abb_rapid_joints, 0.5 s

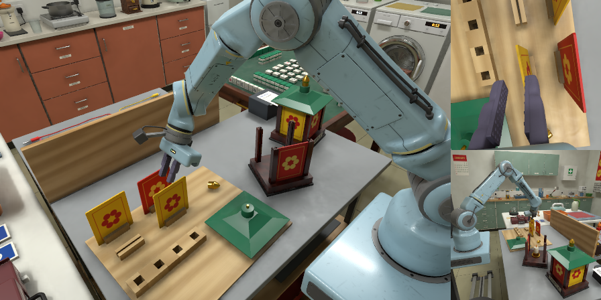R joints -34 43 -19 100 48 55 43, 555 283 178, -1 50 -87, 100 7 3, 20. Torso joints 584. Base. Camera 32 543 665, 60 -53 -60, -67 -74 -2
MoveAbsJ [-33.6,43.1,-19.0,99.8,48.0,55.3,43.4], vmax, fine, tool0;
g_MoveTo 20.0;
Set_torso [584.1];
Set_base [0.0,0.0,0.0];

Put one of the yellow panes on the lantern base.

MoveAbsJ [-33.3,44.4,-18.2,99.7,49.7,53.9,42.2], vmax, fine, tool0;
Set_base [0.0,-0.1,0.0];
